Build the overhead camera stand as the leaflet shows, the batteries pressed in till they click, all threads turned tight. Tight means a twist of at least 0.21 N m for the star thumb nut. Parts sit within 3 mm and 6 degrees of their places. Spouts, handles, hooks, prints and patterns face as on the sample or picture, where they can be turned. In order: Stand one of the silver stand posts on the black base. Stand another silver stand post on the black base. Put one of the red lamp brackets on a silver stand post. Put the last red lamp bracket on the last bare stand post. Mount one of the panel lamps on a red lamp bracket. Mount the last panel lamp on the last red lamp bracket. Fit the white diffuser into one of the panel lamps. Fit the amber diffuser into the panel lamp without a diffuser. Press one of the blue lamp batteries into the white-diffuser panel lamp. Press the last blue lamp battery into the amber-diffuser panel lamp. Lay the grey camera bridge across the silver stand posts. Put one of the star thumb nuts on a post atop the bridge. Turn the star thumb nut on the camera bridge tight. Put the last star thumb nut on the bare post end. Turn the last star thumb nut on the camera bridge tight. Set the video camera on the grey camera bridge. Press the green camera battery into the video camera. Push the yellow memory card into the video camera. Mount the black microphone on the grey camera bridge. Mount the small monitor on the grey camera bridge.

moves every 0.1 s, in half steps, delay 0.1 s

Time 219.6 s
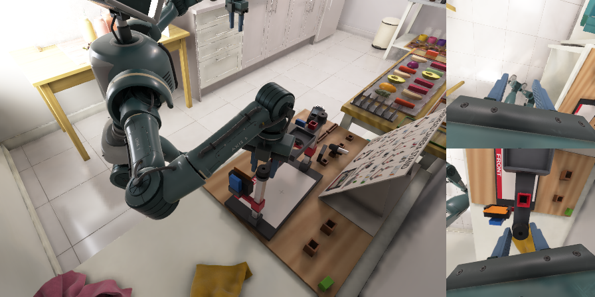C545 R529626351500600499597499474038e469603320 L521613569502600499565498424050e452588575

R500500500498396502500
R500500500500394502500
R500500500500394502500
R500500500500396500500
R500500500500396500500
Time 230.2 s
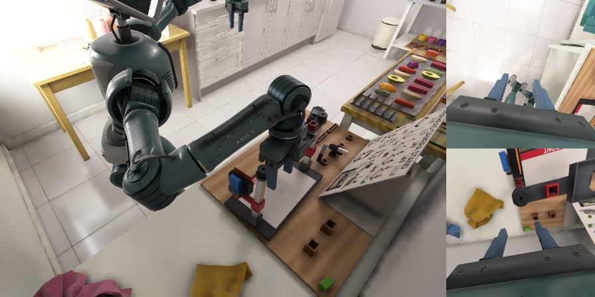C545 R539619334509599486571503570057e469595320 L521613569502600499565498424050e452587575

R561552403478514483500
R561568419480514481500e508514501 Le502500500
R561586437482512484500e512512502
R555602463486510486500e518508504
R550608486489506489500e525506507
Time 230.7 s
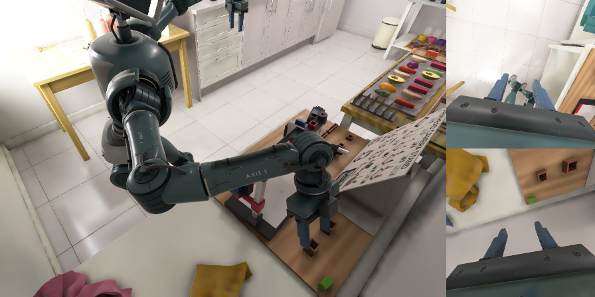C545 R556636309520592466581504558057e471597321 L521613569502600499565498424050e452587575

R544612502493504491500e533506512
R541614509495504491500e538508515
R537608513495504493500e544512520
R533602510497502496500e549514525
R528582502499500496500e539510523
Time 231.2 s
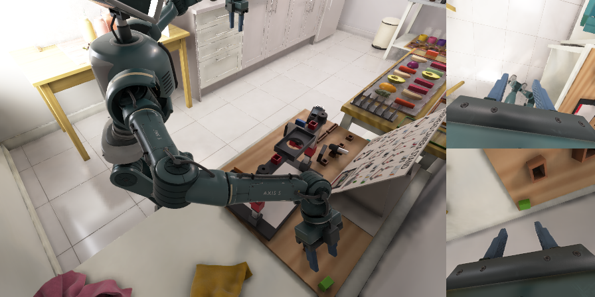C545 R568668308525587458585502553057e484600326 L521613569502600499565498424050e452587575

R519560494e530514516
R511540491
R505524495
R502510498
hold
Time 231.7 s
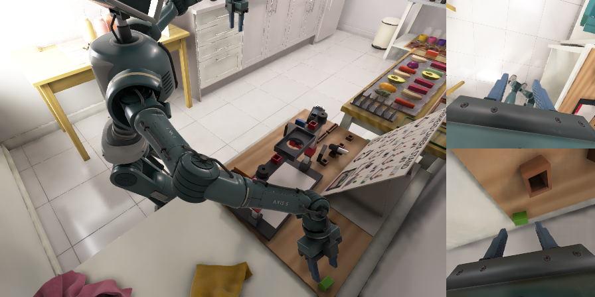C545 R572680306526587457585501553057e489602329 L521613569502600499565498424050e452587575

hold
hold
hold
R503512494
R507526491
R510532487500502500500
